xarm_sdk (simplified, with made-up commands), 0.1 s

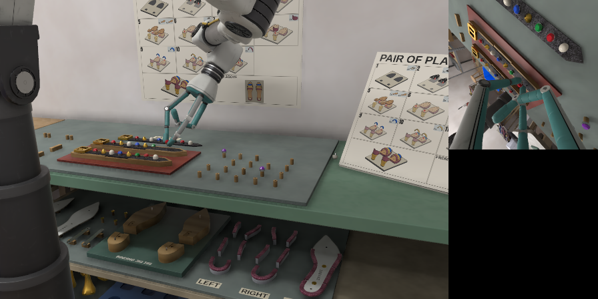R 490 -25 46, -54 35 -76, -4 -92 -40, 33, tips 0 -11 199, -38 -22 123, -13 6 200. Base. Camera -456 -575 361, 88 37 -30, 38 -93 -3
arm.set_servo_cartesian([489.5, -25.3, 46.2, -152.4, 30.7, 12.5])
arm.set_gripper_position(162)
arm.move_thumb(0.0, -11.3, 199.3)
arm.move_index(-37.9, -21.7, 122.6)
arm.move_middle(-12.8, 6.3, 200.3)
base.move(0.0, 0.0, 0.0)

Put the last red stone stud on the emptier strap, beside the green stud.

arm.set_servo_cartesian([482.6, -12.9, 41.8, -154.9, 36.1, 8.6])
arm.set_gripper_position(89)
arm.move_thumb(0.0, -7.5, 198.9)
arm.move_index(-37.9, -21.6, 123.1)
arm.move_middle(-9.4, 2.0, 198.5)
base.move(0.0, -0.1, 0.0)
